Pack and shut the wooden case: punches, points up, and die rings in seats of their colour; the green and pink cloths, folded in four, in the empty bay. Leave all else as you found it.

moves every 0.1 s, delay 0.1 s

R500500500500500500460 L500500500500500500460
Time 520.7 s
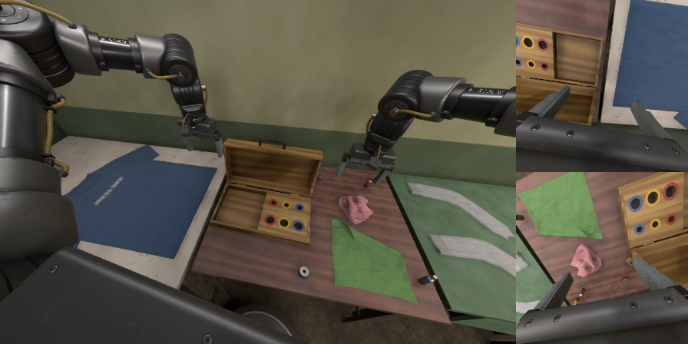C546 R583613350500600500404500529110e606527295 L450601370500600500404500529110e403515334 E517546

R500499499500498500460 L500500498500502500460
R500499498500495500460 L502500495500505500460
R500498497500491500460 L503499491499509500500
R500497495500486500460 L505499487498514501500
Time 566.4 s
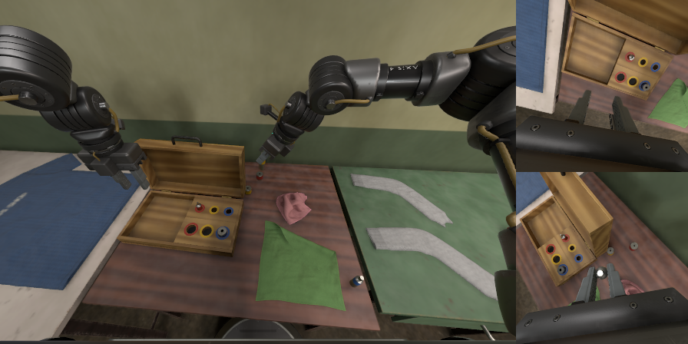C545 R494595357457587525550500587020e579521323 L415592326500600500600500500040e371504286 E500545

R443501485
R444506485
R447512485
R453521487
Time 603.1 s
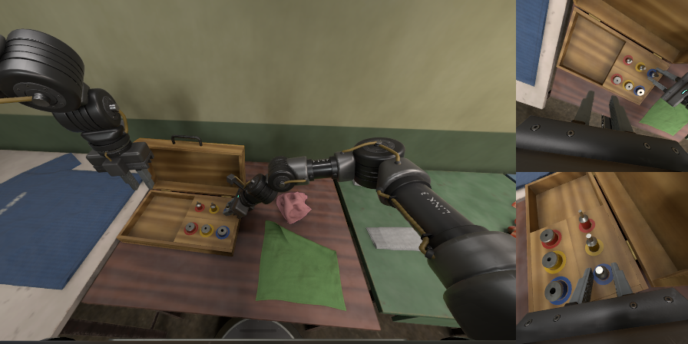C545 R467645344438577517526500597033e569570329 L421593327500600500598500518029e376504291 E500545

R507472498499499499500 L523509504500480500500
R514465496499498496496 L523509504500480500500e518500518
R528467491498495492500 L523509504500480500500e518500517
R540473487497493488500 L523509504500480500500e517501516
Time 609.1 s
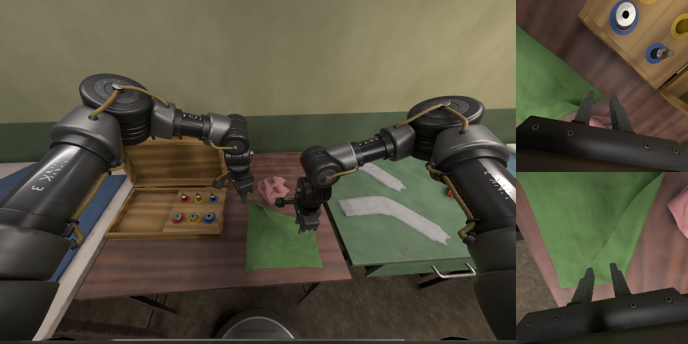C545 R535646325500600500489500599029e588547327 L484640352499600500447500585029e435541329 E500545

L516521512501486499500
L510514508500491499500
L505506504500495500500
hold
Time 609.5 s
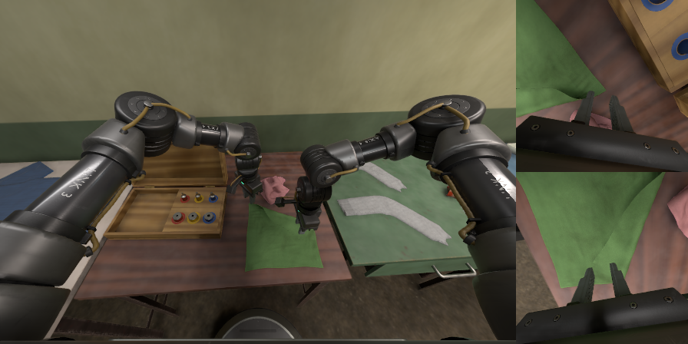C545 R535646325500600500489500599029e588546327 L489646355500600500435500576029e442547329 E500545

L500500500501500500500
hold
hold
L500499500
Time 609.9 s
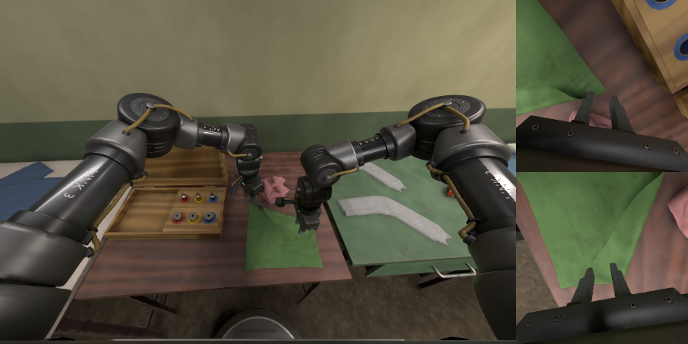C545 R535646325500600500489500599029e588546327 L489646356500600500435500576029e442547329 E500545

hold
hold
L500499500
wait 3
R500507500501500500500 L501506500
R501513500 L502512500499500499500
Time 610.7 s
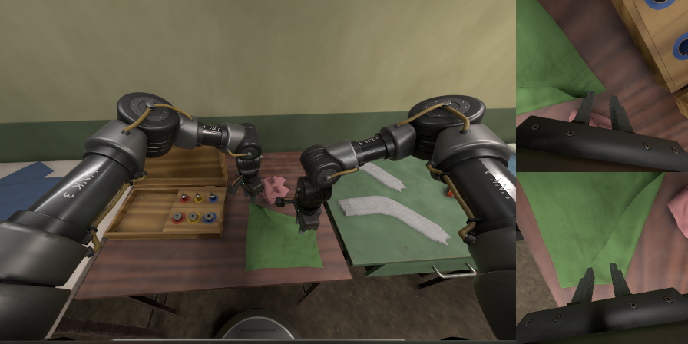C545 R535646325500600500489500599029e588547327 L489646356500600501435500576029e442547329 E500545

R501518499501500500500 L503520501
R501519500 L502523502499500499500
R501519499501500500500 L502522501
R501517500 L500518500
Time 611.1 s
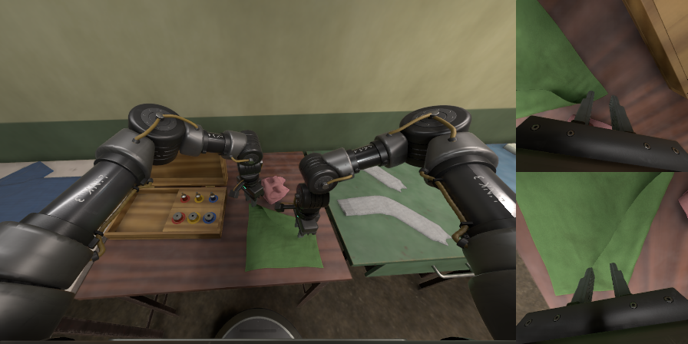C545 R535654325500600501489499599029e587553327 L490655356501600499435501576029e444554329 E500545

R500513500 L500513499
R500510500 L500510499
L500505500
R500502500
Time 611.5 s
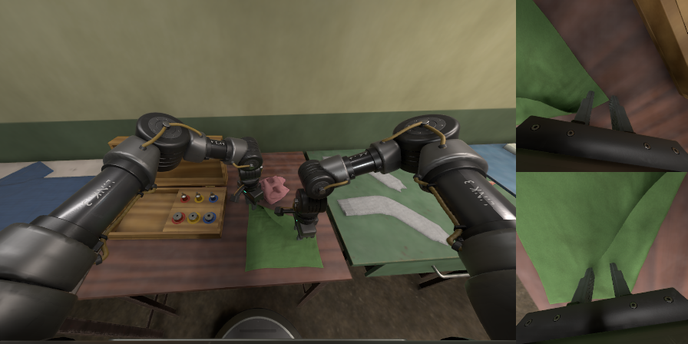C545 R535658325500600502489498599029e587557327 L490659356501600499435501576029e444557329 E500545

L500501500
R500500500501500501494 L500501500499500500495
hold
R500500501500500500500 L500501500500500500500
hold
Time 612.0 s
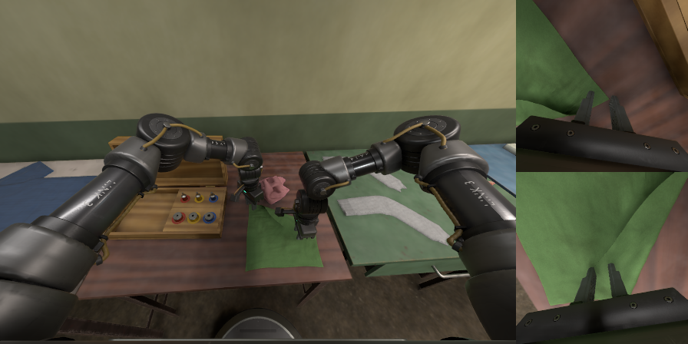C545 R535658325499600503489497599023e587557327 L490659356501600498435502576024e445557329 E500545

L500501500
hold
R500500500
hold
hold
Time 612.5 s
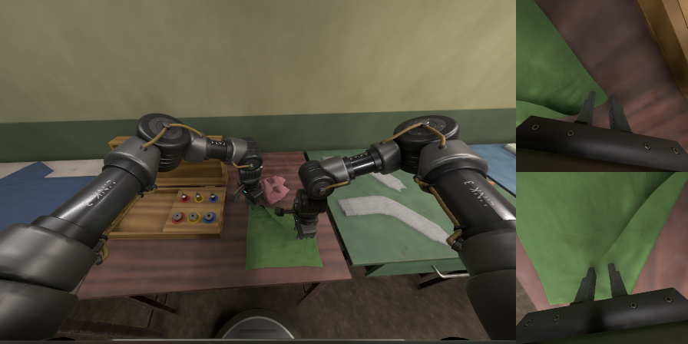C545 R535658325500600502489498599023e587557327 L490659356501600499435502576024e444557329 E500545

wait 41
R500500500500500500495 L500501500500500500494
hold
hold
L500501499
R500500501500500500494 L500501499500500500494
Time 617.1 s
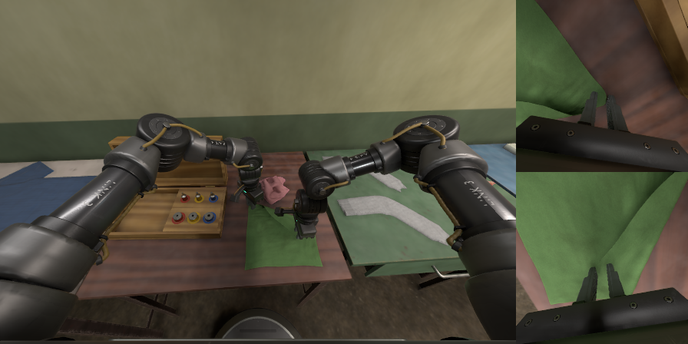C545 R535658325500600502489498599018e587557327 L490659356501600499435502576018e444557329 E500545

hold
L500501500
hold
R500500501500500500494 L500501500500500500494
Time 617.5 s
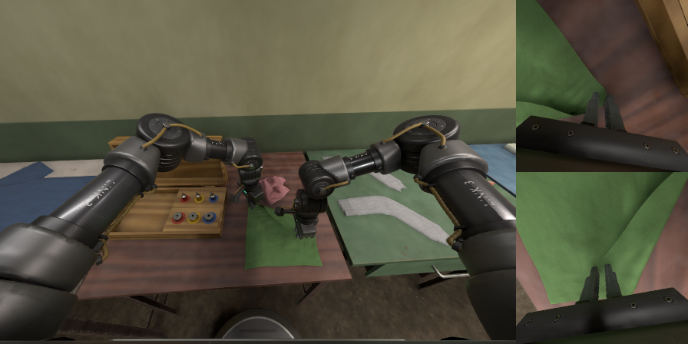C545 R535658325500600502489498599012e587557327 L490659356501600498435502576012e444557329 E500545

R500500501500500500494 L500501500500500500494
R499500501500500500495 L501501499500500500495
hold
hold
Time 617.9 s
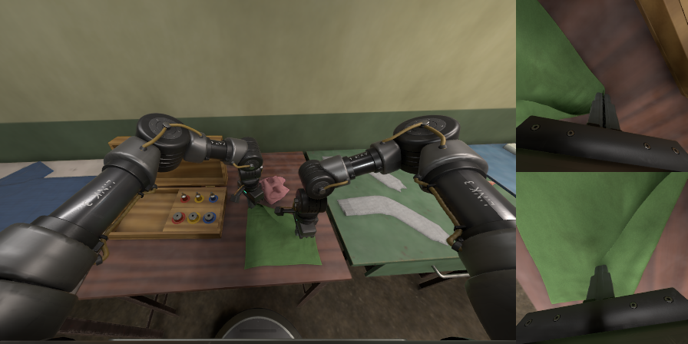C545 R535658325500600502489498599000e587557327 L491659356501600498435502576002e444557329 E500545

R500498500 L500499500
R501497500 L500497500
hold
R500499500
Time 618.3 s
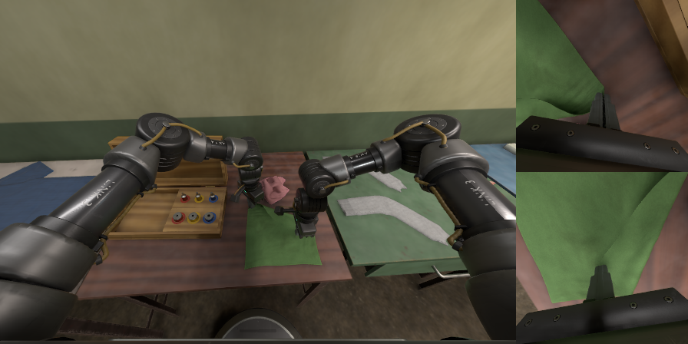C545 R535657325500600502489498599000e587556327 L491658356501600498435502576002e444557329 E500545

hold
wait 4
L500501499
hold
hold
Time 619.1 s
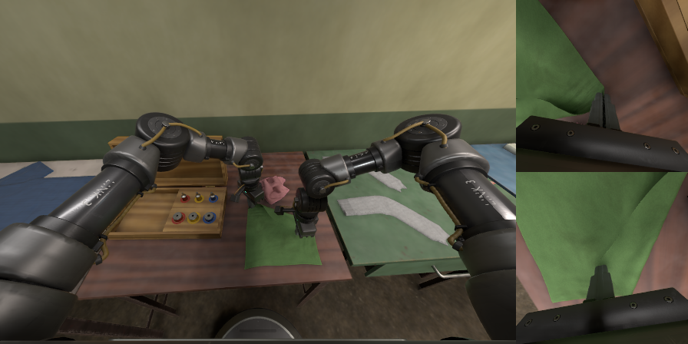C545 R535657325500600502489498599000e587556327 L491658355501600498435502576002e444557329 E500545

hold
R500495500
R500489499500500500529
R500484499
R500482498499500500500
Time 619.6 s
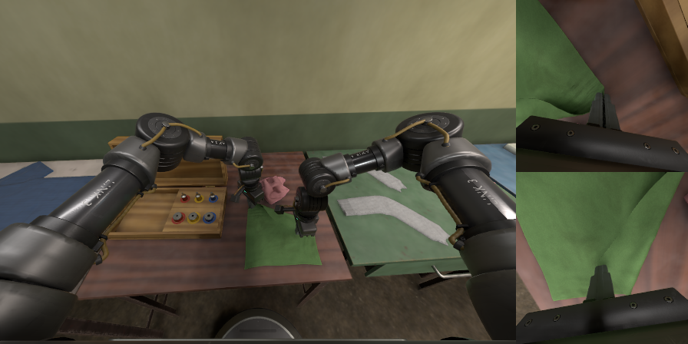C545 R535655325500600502489498599007e588553327 L491658355501600498435502576002e444557329 E500545

R500483499498500500500e501484499
R500487498
hold
R500497499
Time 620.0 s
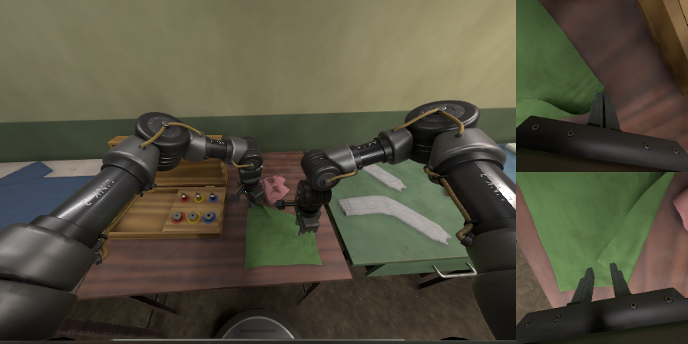C545 R535648325500600501489499599029e588548327 L491657355501600498435502576002e444556329 E500545

hold
hold
R498507505500502500500
R496514509499503500500
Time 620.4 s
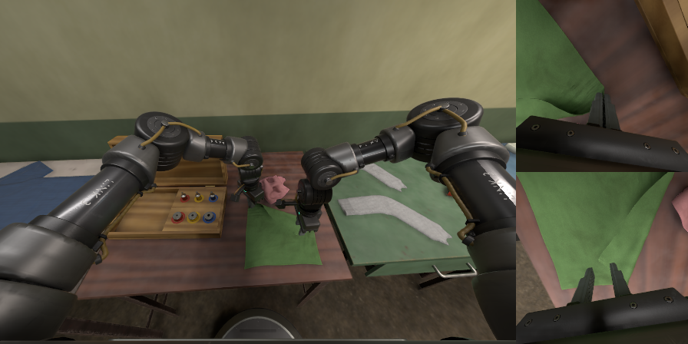C545 R535648325500600501490499599029e588548327 L491657355501600498435502576002e444557329 E500545

R496521509499504500500
R497522507
R498519503
R499513501 L500499500
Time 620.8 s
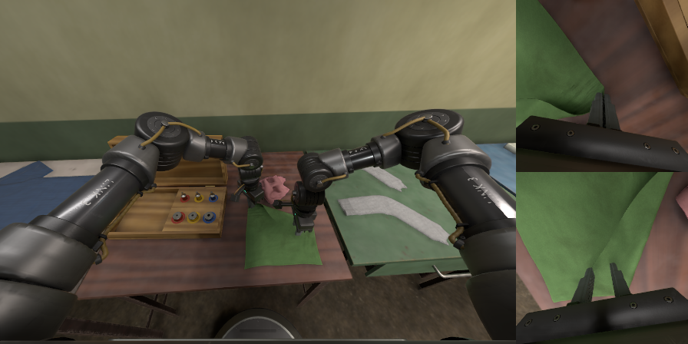C545 R534657328500600500493500600029e586555327 L491658355501600498435502576002e444557329 E500545

R500507499
hold
R500503500500501500494
hold
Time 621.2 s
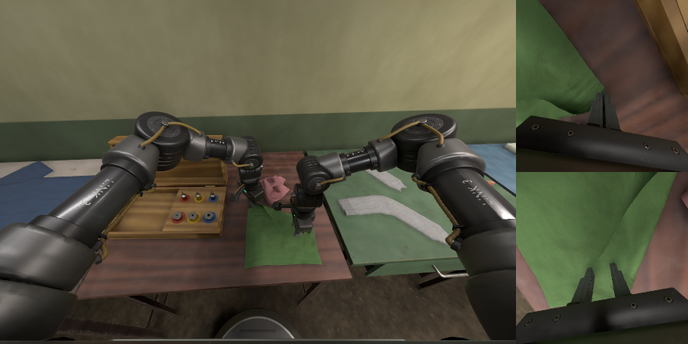C545 R534658328500600500494500600029e586556328 L491657356501600498435502576002e444557329 E500545

hold
hold
hold
hold
R500503500500499500494
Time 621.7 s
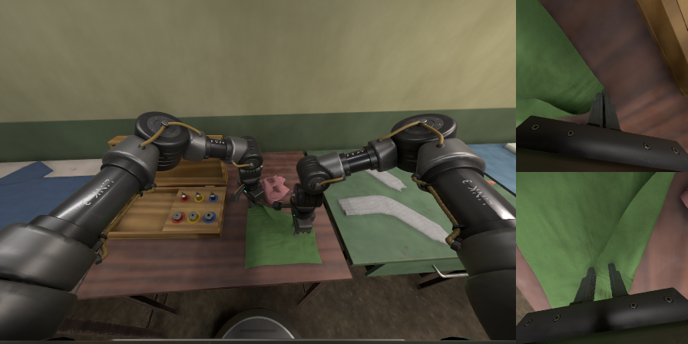C545 R534658328500600500494500600024e586556328 L491657356501600498435502576002e444557329 E500545

hold
hold
hold
R500503501500500500494
hold
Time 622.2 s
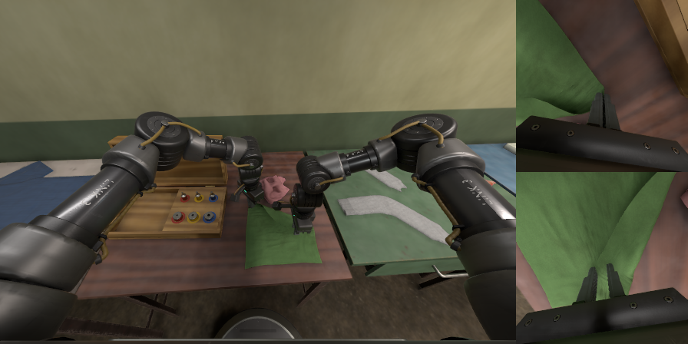C545 R534658328500600500494500600013e586556328 L491657356501600498435502576002e444557329 E500545

hold
hold
R501503501500500500494
R501503501500500500494
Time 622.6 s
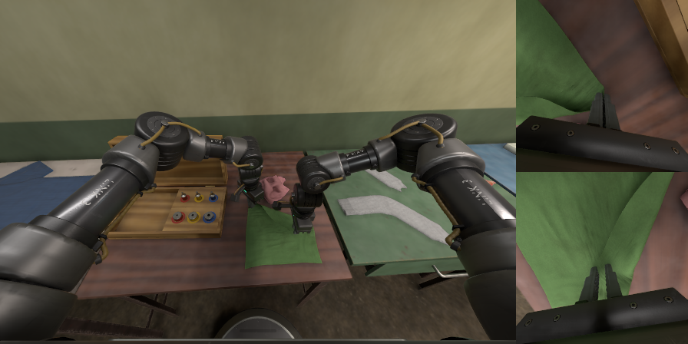C545 R534658329499600500494500600005e586556328 L491657356501600498435502576002e444557329 E500545

R501503501500500500495
hold
R501502501
R501500501
R500499501
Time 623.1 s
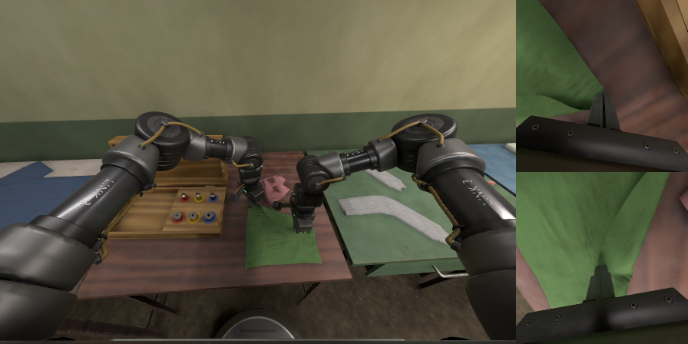C545 R534658329499600500494500600000e586556328 L491657356501600498435502576002e444557329 E500545

hold
hold
hold
hold
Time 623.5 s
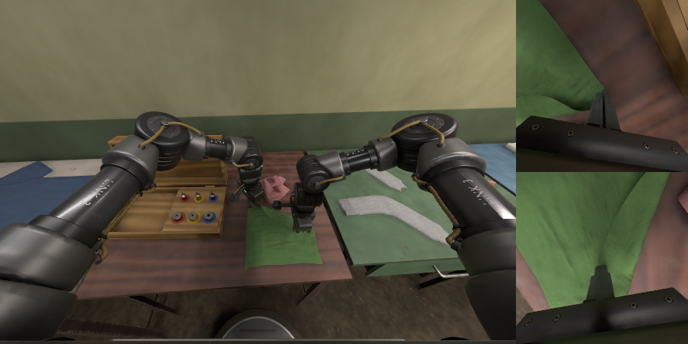C545 R534657329499600500494500600000e586556328 L491657356501600498435502576002e444556329 E500545

hold
R500495499
R500489499500500500529
R500483499
R500481499
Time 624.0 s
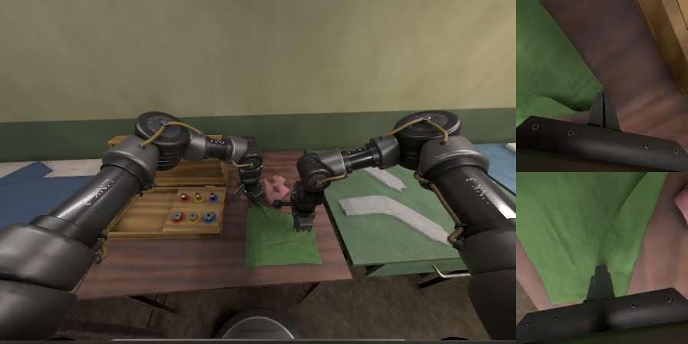C545 R534654328499600500494500600010e586553327 L491657355501600498435502576002e444556329 E500545

R500482499
R501486498
hold
hold
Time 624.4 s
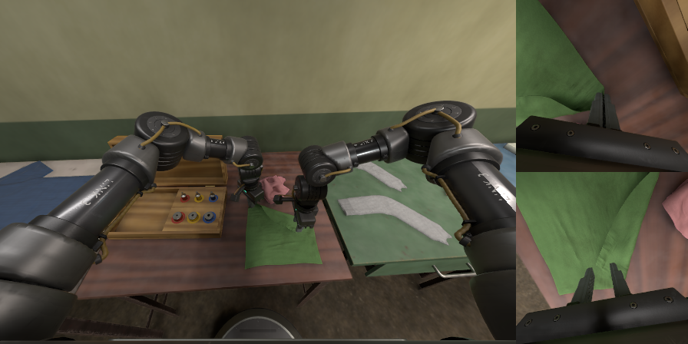C545 R534648328499600500494500600029e587549327 L491657356501600498435502576002e444556329 E500545

R500500500
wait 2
R500507499501497500504
R500515497501495500500
R500521497501495500500e495513502 Le500501500
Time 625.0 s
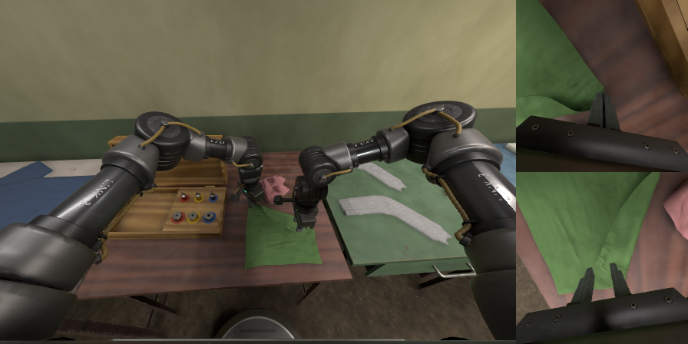C545 R534652327499600501489499599033e587551327 L491657356501600498435502576002e444556329 E500545

R500520499501497500500 Le502498501
R500517499500498500500
R500513499500499500493
R500506501
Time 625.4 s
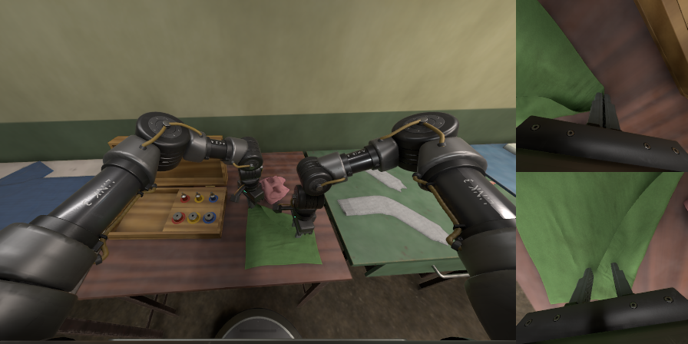C545 R534658327500600501487499599033e586556327 L491658355501600498435502576002e444556329 E500545

R500502502500500500487
R499502503
R500502504500500500490
R500502505
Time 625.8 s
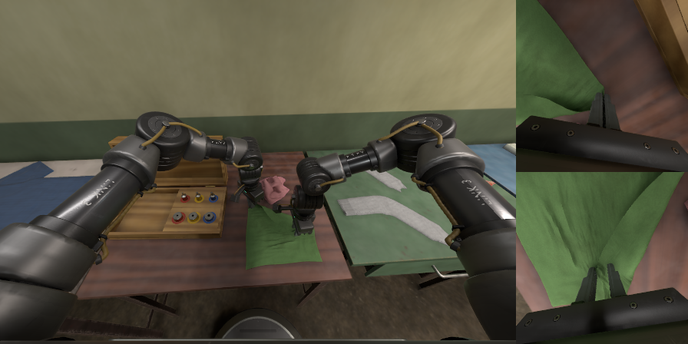C545 R534658329499600501487499599011e585556328 L491658356501600498435502576002e445557329 E500545

R500502504500500500494
R499502505500500500494
R499502506
hold
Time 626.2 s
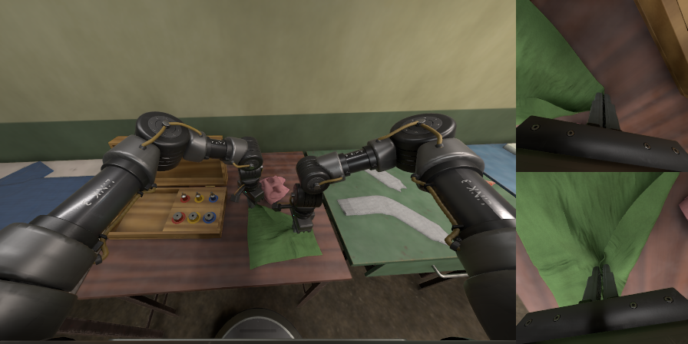C545 R533658330499600501487499599006e585556328 L491658356501600498435502576002e444556329 E500545

R500502503
R500500501500500500490
R500499501
R500498501
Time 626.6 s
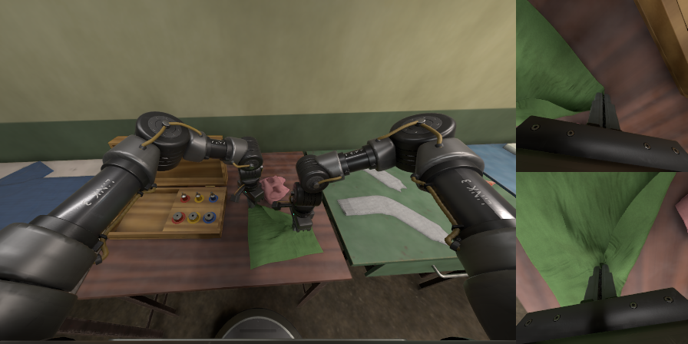C545 R533658331499600501487499599003e585556328 L491658356501600498435502576002e444556329 E500545

hold
hold
hold
R503494501 L500494498501502501500
R505487503 L501487496501505501500
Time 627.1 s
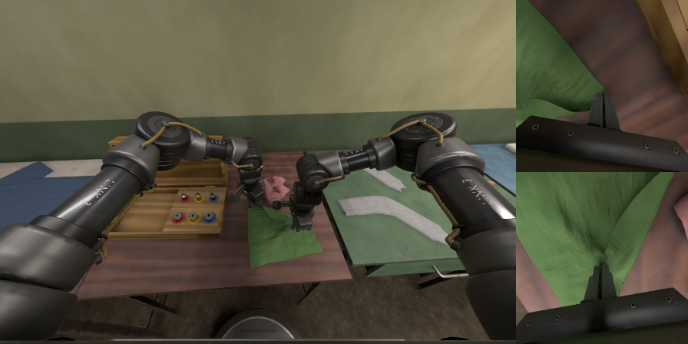C545 R533658331499600501487499599003e586555328 L491658355501600498435502576002e444556329 E500545

R508479505499499500500 L502478494501509501500
R510476506 L502475492501511501500
R509477506 L501477493501509501500
R506483504500499499500 L501483495500507500500
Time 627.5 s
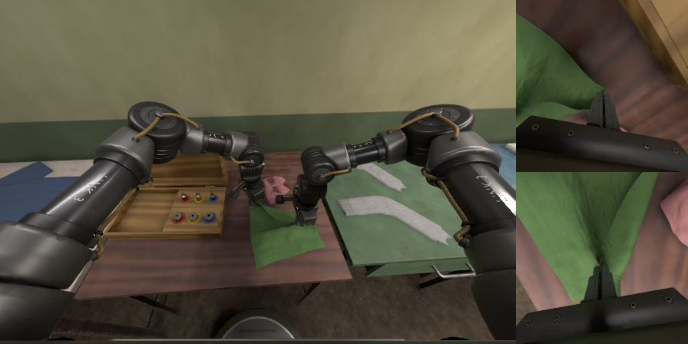C545 R537649333499600501486499599003e590548326 L491649353500600500445500584002e443548329 E500545

R504491502 L501491497500504500500
hold
L500500500
R500500500
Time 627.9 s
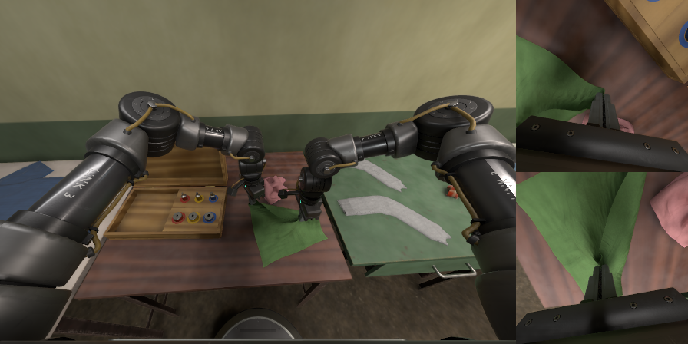C545 R538646334500600501485499599003e590546326 L492646352500600501449499586002e443546329 E500545

hold
hold
hold
R497508497500501500500
R494517495
